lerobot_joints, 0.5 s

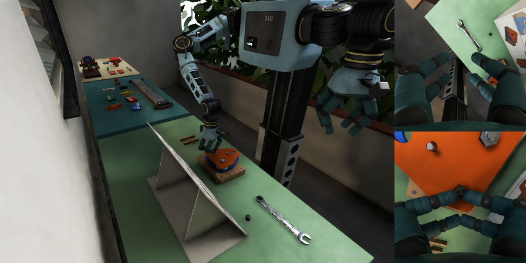R joints 72 9 -126 91 -115 52 -109, 334 -6 62, 2 3 -100, 90 43 3, 8, tips 19 -12 109, 19 13 109, -19 6 107, -19 -6 107. L joints 74 121 -72 136 -81 87 -21, 261 430 382, 0 0 -100, 79 -61 0, 30, tips 19 23 131, 19 -23 131, -19 -23 131, -19 23 131. Torso joints 934. Base. Camera 746 645 620, -41 -76 -50, -88 48 -2
{"right_j1.pos": 71.9, "right_j2.pos": 8.7, "right_j3.pos": -125.8, "right_j4.pos": 90.8, "right_j5.pos": -114.6, "right_j6.pos": 52.2, "right_j7.pos": -109.1, "right_grip.pos": 7, "right_thumb_x.pos": 18.6, "right_thumb_y.pos": -11.5, "right_thumb_z.pos": 109.1, "right_index_x.pos": 18.6, "right_index_y.pos": 12.9, "right_index_z.pos": 109.3, "right_middle_x.pos": -18.6, "right_middle_y.pos": 6.1, "right_middle_z.pos": 107.1, "right_ring_x.pos": -18.6, "right_ring_y.pos": -6.0, "right_ring_z.pos": 107.1, "left_j1.pos": 74.4, "left_j2.pos": 121.1, "left_j3.pos": -71.7, "left_j4.pos": 136.2, "left_j5.pos": -81.2, "left_j6.pos": 87.4, "left_j7.pos": -21.3, "left_grip.pos": 27, "left_thumb_x.pos": 18.5, "left_thumb_y.pos": 23.2, "left_thumb_z.pos": 130.8, "left_index_x.pos": 18.6, "left_index_y.pos": -23.2, "left_index_z.pos": 130.9, "left_middle_x.pos": -18.6, "left_middle_y.pos": -23.0, "left_middle_z.pos": 130.9, "left_ring_x.pos": -18.6, "left_ring_y.pos": 23.0, "left_ring_z.pos": 130.7, "t1.pos": 933.5, "forward.pos": 0.0, "left.pos": 0.0, "turn_left.pos": 0.0}

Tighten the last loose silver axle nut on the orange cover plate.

{"right_j1.pos": 61.5, "right_j2.pos": 12.0, "right_j3.pos": -115.6, "right_j4.pos": 92.8, "right_j5.pos": -125.4, "right_j6.pos": 64.0, "right_j7.pos": -39.5, "right_grip.pos": 0, "right_thumb_x.pos": 18.6, "right_thumb_y.pos": -3.5, "right_thumb_z.pos": 104.1, "right_index_x.pos": 18.6, "right_index_y.pos": 0.8, "right_index_z.pos": 101.3, "right_middle_x.pos": -18.6, "right_middle_y.pos": -1.2, "right_middle_z.pos": 102.1, "right_ring_x.pos": -18.6, "right_ring_y.pos": 1.3, "right_ring_z.pos": 102.1, "left_j1.pos": 74.3, "left_j2.pos": 121.0, "left_j3.pos": -71.7, "left_j4.pos": 136.1, "left_j5.pos": -81.3, "left_j6.pos": 87.4, "left_j7.pos": -21.3, "left_grip.pos": 27, "left_thumb_x.pos": 18.5, "left_thumb_y.pos": 23.1, "left_thumb_z.pos": 130.9, "left_index_x.pos": 18.6, "left_index_y.pos": -22.5, "left_index_z.pos": 130.9, "left_middle_x.pos": -18.6, "left_middle_y.pos": -23.1, "left_middle_z.pos": 130.9, "left_ring_x.pos": -18.6, "left_ring_y.pos": 22.3, "left_ring_z.pos": 130.8, "t1.pos": 933.5, "forward.pos": 0.1, "left.pos": 0.0, "turn_left.pos": 0.0}
